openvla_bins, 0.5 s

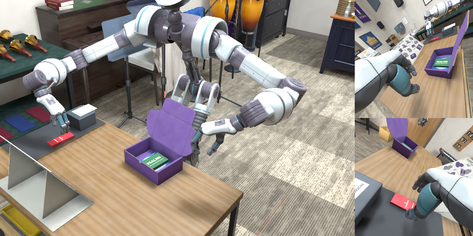R -582 43 1715, -2 85 52, 74 36 -57, 73, tips 21 11 153, 30 104 155, 6 104 154. L 106 126 1376, -28 82 50, 96 24 15, 30, tips 21 -33 153, 30 -83 154, 6 -83 155. Base. Camera 1841, 2 -85 -52

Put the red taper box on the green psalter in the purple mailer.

127 160 147 128 128 128 145 128 128 128 128 127 128 127 128 128 128 128 128 128 128 128 64 128 128 128 128 128 128 128 128 128 128 128 128
